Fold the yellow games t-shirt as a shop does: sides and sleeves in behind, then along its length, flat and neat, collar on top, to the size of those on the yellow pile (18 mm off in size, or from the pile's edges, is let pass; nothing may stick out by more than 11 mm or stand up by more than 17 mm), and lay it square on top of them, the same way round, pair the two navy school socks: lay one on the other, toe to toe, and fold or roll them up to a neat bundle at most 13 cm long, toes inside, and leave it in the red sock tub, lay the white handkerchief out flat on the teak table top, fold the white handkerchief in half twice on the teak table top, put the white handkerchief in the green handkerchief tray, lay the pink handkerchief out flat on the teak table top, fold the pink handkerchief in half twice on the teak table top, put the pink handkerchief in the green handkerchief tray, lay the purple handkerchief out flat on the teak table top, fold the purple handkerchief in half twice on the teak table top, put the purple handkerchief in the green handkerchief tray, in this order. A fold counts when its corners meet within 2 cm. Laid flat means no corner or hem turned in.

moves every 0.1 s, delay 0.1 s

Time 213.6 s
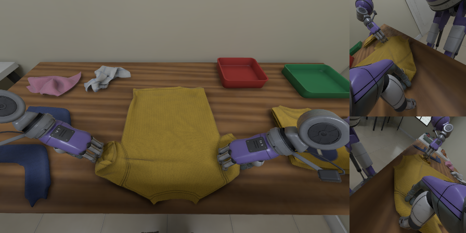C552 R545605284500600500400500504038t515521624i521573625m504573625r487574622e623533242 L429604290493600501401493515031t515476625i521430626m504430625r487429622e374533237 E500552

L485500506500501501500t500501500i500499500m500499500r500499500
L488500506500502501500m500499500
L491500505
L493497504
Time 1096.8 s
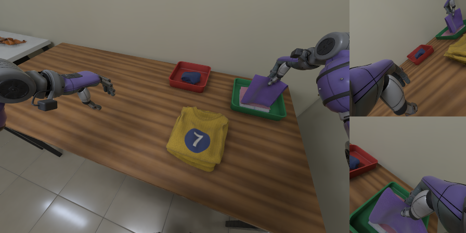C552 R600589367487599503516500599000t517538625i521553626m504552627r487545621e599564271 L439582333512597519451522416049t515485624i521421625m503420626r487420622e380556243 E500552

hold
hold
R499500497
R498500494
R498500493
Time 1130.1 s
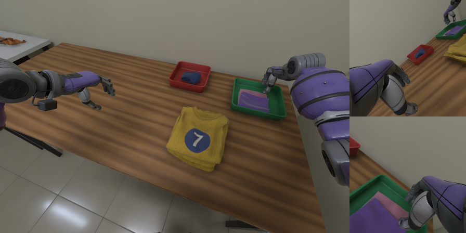C552 R606603376505600508529491595040t516519624i521574626m504574626r487575622e593567275 L439582333511597519451522416049t515485624i521421625m503420626r487420622e380556243 E500552

R507484497492502501500
R507487497494502501500
R506490498495501500500
R504494499497501500500
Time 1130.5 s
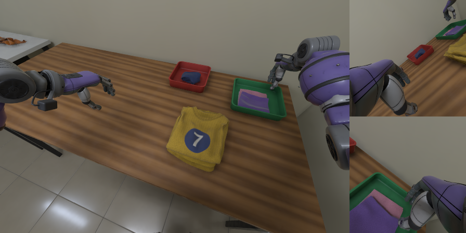C552 R609597374503600496532503595040t516519624i521574626m504574626r487575622e593561279 L439582333511597519451522416049t515485624i521421625m503420626r487420622e380556243 E500552

hold
hold
R496496499499499501500i500501500m500501500r500501500
R491491499497497502500t499498500i500503500m500503500r500503500
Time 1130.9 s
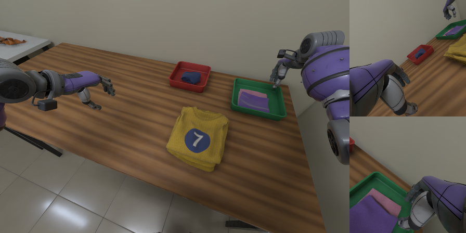C552 R610595373503600493533505594040t516519624i521574626m504574626r487575622e592559281 L439582333512597519451522416049t515485624i521421625m503420626r487420622e380556243 E500552

R486486499496496502500
R483484499495496503500
R482484499495496503500t500498500i500502500m500502500r500502500
R482484499495496503500t500498500r500502500
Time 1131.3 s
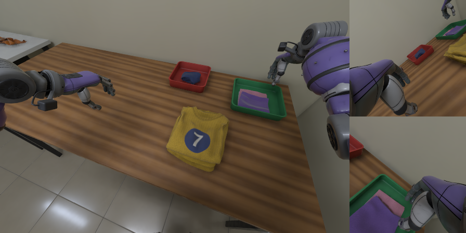C552 R605590373500599488528512595045t515517624i521577626m504577626r487577622e591556283 L439582333511597519451522416049t515485624i521421625m503420626r487420622e380556243 E500552

R484486499495497503500t500498500i500502500m500502500r500502500
R489489500497498503500t500498500
R494494500
R498498500499499501500
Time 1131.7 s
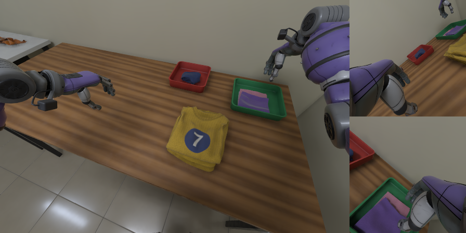C552 R598584372496598482523518596049t515515624i521579626m504579626r487579622e589552286 L439582333511597519451522416049t515485624i521421625m503420626r487420622e380556243 E500552

hold
R500500500500500500500
hold
hold
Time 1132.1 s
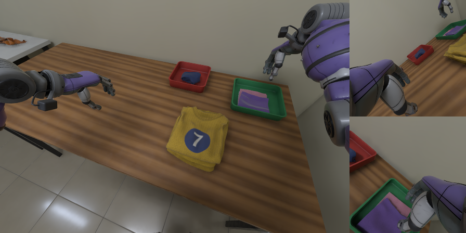C552 R598584372496598481522519596050t515514624i521579626m504579626r487579622e588552287 L439582333512597519451522416049t515485624i521421625m503420626r487420622e380556243 E500552

R496498495501499500500t500499500i500501500m500501500r500502500
R492495489503498499500t500498500i500502500m500502500r500503500
R488494484504498499500t500497500i500503500m500503500
R486493480505498500500
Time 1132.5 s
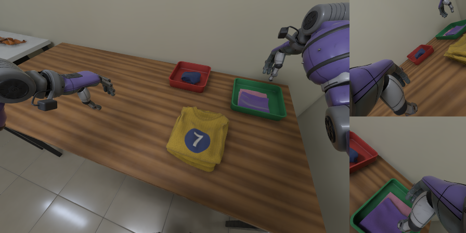C552 R596583370497599483521517596051t515514624i521580626m504580626r487581622e590555284 L439582333512597519451522416049t515485624i521421625m503420626r487420622e380556243 E500552

R483491477506497500500t500497500i500503500m500503500r500503500e517516477
R481490474506496500500r500502500
R479490472507496500500t500496500i500504500m500504500r500505500
R478489470507496499500t500498500i500502500m500502500r500502500
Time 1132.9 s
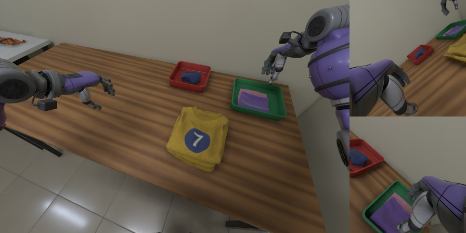C552 R589579361498600492517508598058t515510624i521583626m504583626r487584622e597562275 L439582333512597519451522416049t515485624i521421625m503420626r487420622e380556243 E500552

R478488469507495499500t500495500i500505500m500505500r500505500
R477488470507495500500t500497500i500502500m500502500r500502500
R477489470508496500500t500494500i500506500m500506500r500506500
R478489470507496500500t500497500i500502500m500503500r500502500
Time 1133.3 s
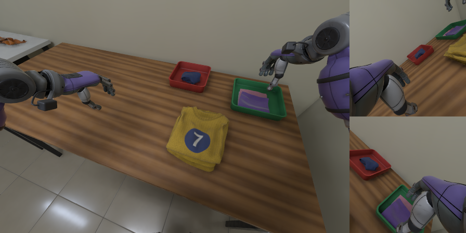C552 R579574348500600504510496599067t515506624i521588626m504588626r487588622e602567264 L439582333512597519451523416049t515485624i521421625m503420626r487420622e380556243 E500552

R479489471507496500500t501495500i500505500m500506500r500505500
R480490473506496499500m500503500r500503500
R483492477505496499500t500495500i500505500m500504500r500505500
R485492480505497500500
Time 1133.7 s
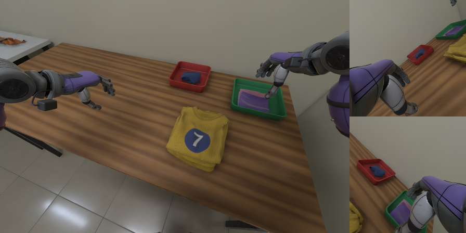C552 R570569336501599515504484599077t515501624i521593626m504593626r487593622e605570257 L439582333512597519451523416049t515485624i521421625m503420626r487420622e380556243 E500552

R487494483504497500500t500497500i500503500m500503500r500503500
R490495487503498500500
R494497493
hold
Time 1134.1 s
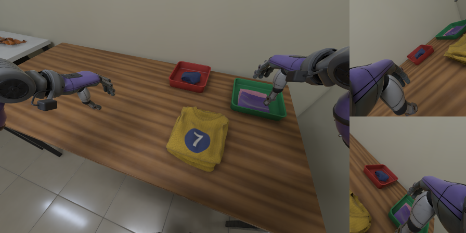C552 R565566329501598522500478598085t515497624i521597626m504596626r487597622e606571253 L439582333512597519451522416049t515485624i521421625m503420626r487420622e380556243 E500552

hold
hold
hold
hold
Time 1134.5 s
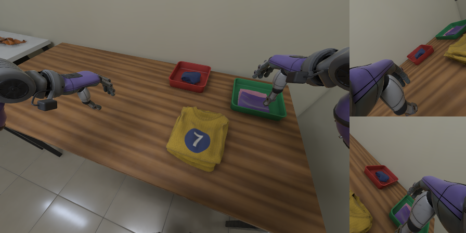C552 R564566329500598522500478598085t515497624i521597626m504597626r487597622e606571253 L439582333512597519451522416049t515485624i521421625m503420626r487420622e380556243 E500552

hold
hold
hold
hold
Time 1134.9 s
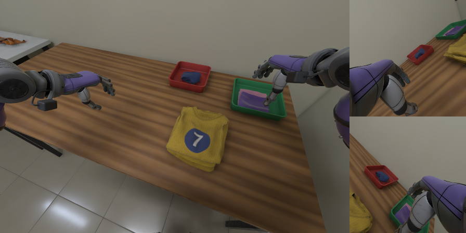C552 R564566329500598522500478598085t515497624i521597626m504597626r487597622e606571253 L439582333512597519451522416049t515485624i521421625m503420626r487420622e380556243 E500552

hold
hold
hold
hold
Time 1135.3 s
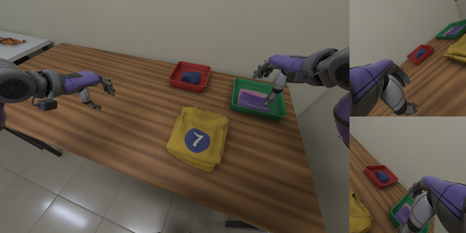C552 R564566329500598522500478598085t515497624i521597626m504597626r487597622e606571253 L439582333512597519451522416049t515485624i521421625m503420626r487420622e380556243 E500552

done
